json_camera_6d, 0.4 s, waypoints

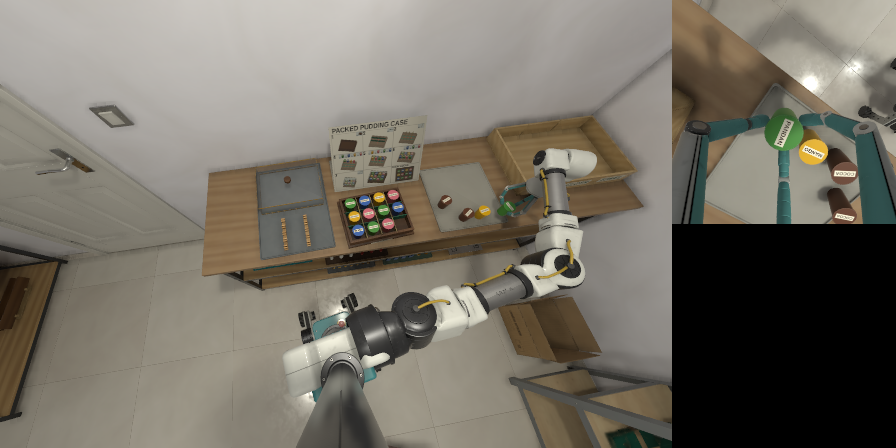R 733 -72 981, 1 39 92, -96 25 -10, 44, tips 0 -28 199, 25 14 199, -25 14 199. Base. Camera 980, -1 -40 -92
{"arm": {"position": [0.733, -0.072, 0.981], "rotation": [0.266, 0.887, -0.377, -0.964, 0.248, -0.097], "gripper": 0.044, "thumb": [0.000, -0.028, 0.199], "index": [0.025, 0.014, 0.199], "middle": [-0.025, 0.014, 0.199]}, "base": [0.000, 0.000, 0.000]}

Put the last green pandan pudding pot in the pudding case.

{"arm": {"position": [0.726, -0.079, 0.964], "rotation": [0.267, 0.887, -0.377, -0.964, 0.248, -0.098], "gripper": 0.029, "thumb": [0.000, -0.022, 0.198], "index": [0.017, 0.009, 0.197], "middle": [-0.017, 0.009, 0.197]}, "base": [0.000, 0.000, 0.000]}
